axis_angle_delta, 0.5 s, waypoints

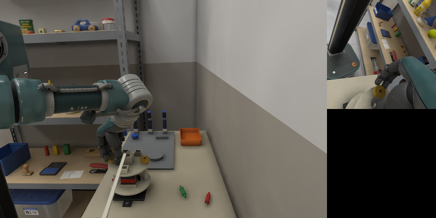R 380 -276 102, 1 0 -100, -50 87 -1, 24, tips 15 26 124, 24 65 125, 6 65 125, -10 40 66, -21 40 59. Base. Camera 389 -793 397, 26 92 -30, 96 -29 -4

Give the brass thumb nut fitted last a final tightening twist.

position: 0.0 0.0 0.0; gripper: 0.3; thumb: 0.1 1.4 -0.2; index: -0.1 -1.0 -0.2; middle: 0.0 -0.9 -0.2; ring: 0.0 0.0 -0.2; little: 0.0 0.0 -0.1
base: 0.0 0.0 0.0
